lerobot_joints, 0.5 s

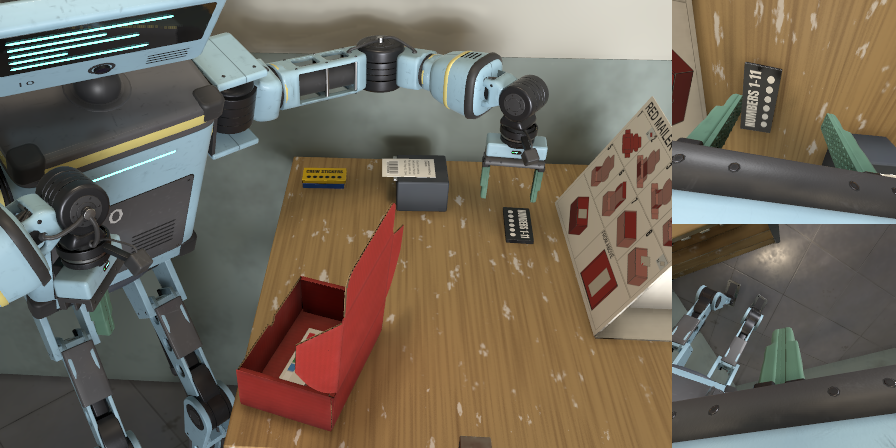R joints 116 40 -72 133 102 -104 51, 343 -148 198, 2 -1 -100, 68 -74 2, 0. L joints 98 86 -72 76 89 -92 -59, 402 669 107, -2 0 -100, -75 -67 1, 86. Torso joints 422. Base. Camera 1158 -383 917, -64 51 -58, 63 77 -1
{"right_j1.pos": 115.8, "right_j2.pos": 40.4, "right_j3.pos": -71.8, "right_j4.pos": 132.7, "right_j5.pos": 102.4, "right_j6.pos": -103.6, "right_j7.pos": 51.2, "right_grip.pos": 0, "left_j1.pos": 98.1, "left_j2.pos": 86.5, "left_j3.pos": -71.9, "left_j4.pos": 75.9, "left_j5.pos": 88.6, "left_j6.pos": -91.9, "left_j7.pos": -59.1, "left_grip.pos": 78, "t1.pos": 422.4, "forward.pos": 0.0, "left.pos": 0.0, "turn_left.pos": 0.0}

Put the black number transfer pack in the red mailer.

{"right_j1.pos": 115.8, "right_j2.pos": 40.5, "right_j3.pos": -71.8, "right_j4.pos": 132.7, "right_j5.pos": 102.5, "right_j6.pos": -103.6, "right_j7.pos": 51.2, "right_grip.pos": 2, "left_j1.pos": 93.7, "left_j2.pos": 84.3, "left_j3.pos": -73.0, "left_j4.pos": 61.1, "left_j5.pos": 89.6, "left_j6.pos": -85.9, "left_j7.pos": -70.6, "left_grip.pos": 78, "t1.pos": 422.4, "forward.pos": 0.0, "left.pos": 0.0, "turn_left.pos": 0.0}
